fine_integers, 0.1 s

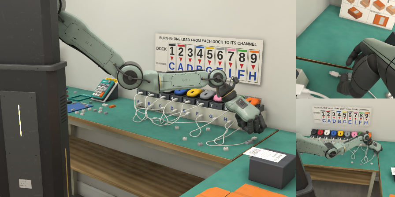R 244 -776 42, 32 -18 -93, -63 -78 -6, 14, tips 22 33 129, 23 80 130, 8 52 89, -13 48 80. Base. Camera -1298 -672 552, 95 20 -24, 21 -98 0
24384,-77571,4222,28454,-10204,5621,1425,2237,3270,12899,2320,7996,13034,803,5213,8932,-1341,4821,7973,0,0,0

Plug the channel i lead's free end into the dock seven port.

25455,-78158,2343,28493,-10215,5565,718,2237,3768,12898,2420,7499,13034,804,5225,8900,-1339,4827,7916,-1,1,0
